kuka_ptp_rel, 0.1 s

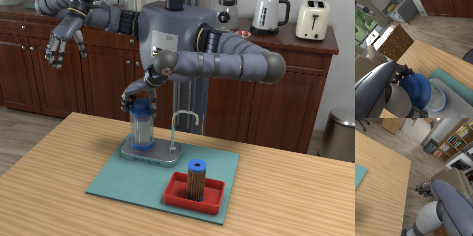R joints 109 36 -76 109 -103 97 -109, 510 -101 310, 0 0 -100, 100 0 0, 96, tips 15 -12 123, 21 106 124, 4 106 125, -13 107 122, -28 104 102. L joints 101 55 -92 107 122 -67 -43, 462 150 179, 0 1 -100, 2 100 1, 81, tips 15 -1 125, 21 -98 126, 4 -96 125, -13 -93 122, -27 -92 108. Torso joints 640. Camera 1267 780 760, -73 -45 -51, -54 84 3

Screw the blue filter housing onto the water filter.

L: PTP_REL {A1 3.19, A2 1.43, A3 -3.29, A4 3.85, A5 -6.21, A6 3.98, A7 12.92}
L: GRIP(95.9)
